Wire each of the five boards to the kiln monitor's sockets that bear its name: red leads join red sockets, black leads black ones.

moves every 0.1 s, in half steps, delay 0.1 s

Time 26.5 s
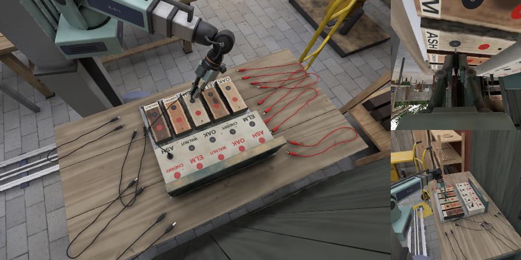C566 R495671366455582465561500421011e498621396

R502506501
R502512501
R502522501
R500528500
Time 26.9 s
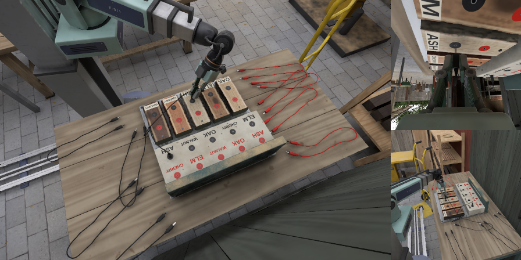C566 R495672367455582465561500421011e498621396

R500522500
hold
hold
hold
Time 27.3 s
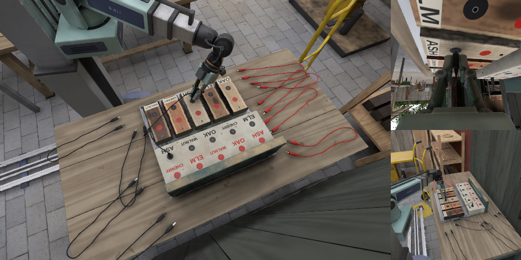C566 R495675367454582464561500421011e498624396

hold
R501518498
R501530498
R501530498
hold
